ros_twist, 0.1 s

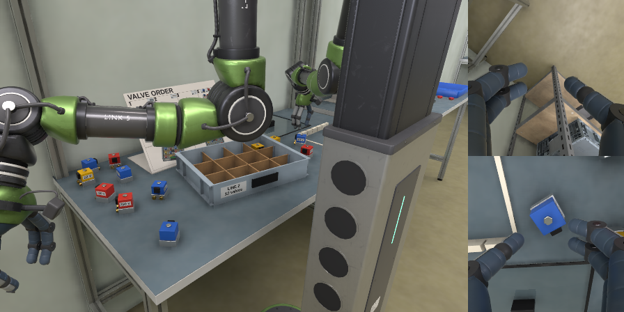R 401 -514 95, 0 0 -100, -1 100 0, 47, tips 0 -33 145, 12 32 147, -12 32 147. L 172 566 152, 0 0 -100, -64 76 0, 40, tips 0 29 145, 12 -28 146, -12 -28 146. Base. Camera -319 583 512, 66 -63 -41, -69 -73 1

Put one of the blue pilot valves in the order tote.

right_twist: {linear: {x: -0.002, y: 0.006, z: -0.081}, angular: {x: 0.00, y: 0.00, z: 0.00}}
right_gripper: {position: 0.054}
right_thumb: {thumb_x: 0.000, thumb_y: 0.000, thumb_z: 0.000}
right_index: {index_x: 0.000, index_y: 0.000, index_z: 0.000}
right_middle: {middle_x: 0.000, middle_y: 0.000, middle_z: 0.000}
left_twist: {linear: {x: 0.000, y: 0.000, z: 0.000}, angular: {x: 0.00, y: 0.00, z: 0.00}}
left_gripper: {position: 0.040}
left_thumb: {thumb_x: 0.000, thumb_y: 0.000, thumb_z: 0.000}
left_index: {index_x: 0.000, index_y: 0.000, index_z: 0.000}
left_middle: {middle_x: 0.000, middle_y: 0.000, middle_z: 0.000}
cmd_vel: {linear: {x: 0.000, y: 0.000}, angular: {z: 0.00}}
